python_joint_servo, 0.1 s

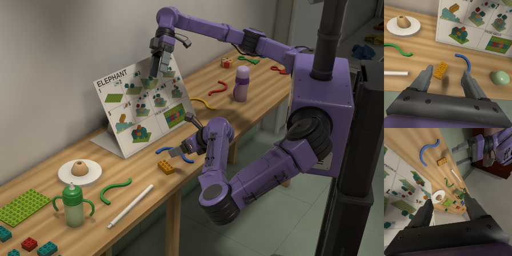R joints 83 46 115 73 85 105 141, 594 -190 297, 0 69 -72, -58 59 56, 74. L joints 55 36 98 125 -8 83 42, 470 -15 105, 68 -36 -64, -45 -89 2, 71. Torso joints 689. Base. Camera 181 1477 1120, 14 -84 -52, -98 -19 4
right.servo_j([1.456, 0.809, 2.001, 1.277, 1.492, 1.833, 2.461])
right.gripper.move(0.074)
left.servo_j([0.964, 0.626, 1.712, 2.183, -0.137, 1.441, 0.737])
left.gripper.move(0.071)
torso.move(0.689)
base.move(0.000, 0.000, 0.000)

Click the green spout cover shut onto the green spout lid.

right.servo_j([1.458, 0.804, 1.999, 1.270, 1.490, 1.835, 2.459])
left.servo_j([0.963, 0.628, 1.713, 2.180, -0.133, 1.436, 0.737])
base.move(-0.024, 0.001, -0.085)
